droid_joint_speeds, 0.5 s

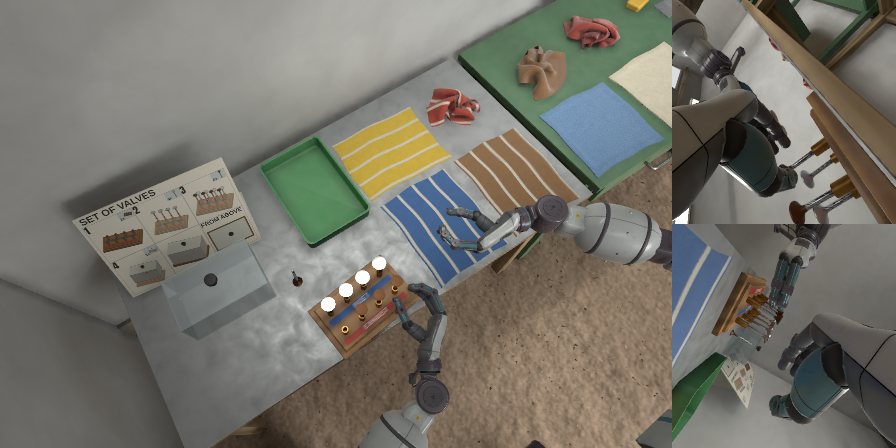R joints 91 69 -60 106 -14 31 2, 798 -222 174, 88 47 -1, -47 88 0, 41, tips 21 27 153, 30 88 155, 6 89 154. L joints 76 41 -68 127 -41 -40 -12, 719 -20 99, 97 5 23, -6 100 1, 34, tips 21 -31 153, 30 -85 155, 5 -85 155. Torso joints 292. Base. Camera 526 261 1268, 37 -20 -91, -58 -81 -6

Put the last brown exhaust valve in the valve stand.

[0.00, 0.00, 0.00, 0.00, 0.00, 0.00, 0.00, 0.65, 0.000, 0.000, 0.000, 0.000, 0.000, 0.000, 0.000, 0.000, 0.000, 0.03, 0.02, -0.01, 0.14, 0.11, -0.11, -0.11, 0.72, 0.000, 0.000, 0.000, 0.000, 0.000, 0.000, 0.000, 0.000, 0.000, 0.000, 0.000, 0.000, 0.000]
